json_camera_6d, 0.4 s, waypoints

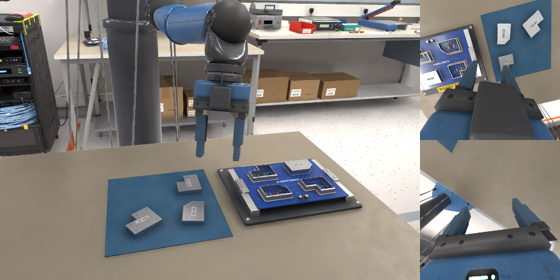R -384 -119 485, -1 92 39, -42 35 -84, 94. L 15 21 578, -8 99 14, -99 -9 14, 55. Base. Camera 1203, 3 -90 -44
{"right": {"position": [-0.384, -0.119, 0.485], "rotation": [0.907, 0.169, -0.386, -0.421, 0.350, -0.837], "gripper": 0.094}, "left": {"position": [0.015, 0.021, 0.578], "rotation": [-0.149, 0.123, -0.981, -0.986, -0.095, 0.138], "gripper": 0.055}, "base": [0.000, 0.000, 0.000]}

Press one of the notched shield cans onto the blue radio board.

{"right": {"position": [-0.384, -0.119, 0.484], "rotation": [0.907, 0.168, -0.386, -0.421, 0.350, -0.837], "gripper": 0.094}, "left": {"position": [-0.035, 0.046, 0.581], "rotation": [0.219, 0.123, -0.968, -0.975, 0.070, -0.212], "gripper": 0.055}, "base": [0.000, 0.001, -0.001]}
